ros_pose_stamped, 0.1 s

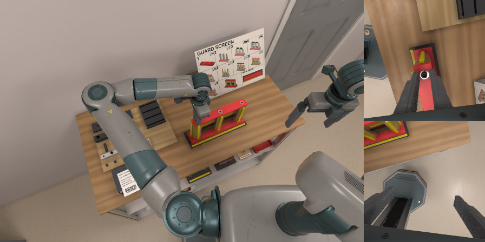R 380 -204 378, 0 0 -100, 0 -100 0, 128. L 491 186 206, 0 1 -100, 94 35 0, 22. Base. Camera 24 229 1084, 46 3 -89, 1 -100 -3
right_pose: {position: {x: 0.3799, y: -0.2037, z: 0.3784}, orientation: {x: -1.000, y: 0.002, z: 0.002, w: 0.001}}
right_gripper: {position: 0.1280}
left_pose: {position: {x: 0.4911, y: 0.1858, z: 0.2064}, orientation: {x: -0.569, y: -0.822, z: -0.001, w: 0.003}}
left_gripper: {position: 0.0220}
base: {forward: 0.0000, left: 0.0000, turn_left: 0.000}

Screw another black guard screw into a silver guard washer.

right_pose: {position: {x: 0.3797, y: -0.2036, z: 0.3785}, orientation: {x: -1.000, y: 0.002, z: 0.002, w: 0.001}}
left_pose: {position: {x: 0.4902, y: 0.1857, z: 0.2086}, orientation: {x: -0.438, y: -0.899, z: -0.003, w: 0.000}}
base: {forward: -0.0001, left: 0.0000, turn_left: 0.000}
